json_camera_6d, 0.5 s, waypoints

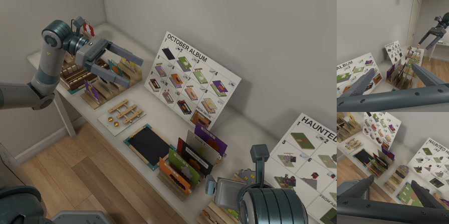R 167 178 594, 10 14 99, 98 18 -12, 128. L -115 -130 803, 90 43 10, -21 62 -76, 128. Base. Camera 922, 5 -63 -78
{"right": {"position": [0.167, 0.178, 0.594], "rotation": [0.194, -0.974, 0.120, 0.976, 0.179, -0.121], "gripper": 0.128}, "left": {"position": [-0.115, -0.130, 0.803], "rotation": [0.391, -0.655, -0.646, -0.213, 0.619, -0.756], "gripper": 0.128}, "base": [0.000, 0.000, 0.000]}

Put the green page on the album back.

{"right": {"position": [0.163, 0.183, 0.687], "rotation": [-0.159, -0.985, 0.072, 0.965, -0.140, 0.221], "gripper": 0.128}, "left": {"position": [-0.115, -0.130, 0.803], "rotation": [0.389, -0.656, -0.647, -0.213, 0.619, -0.756], "gripper": 0.128}, "base": [0.000, 0.000, 0.000]}
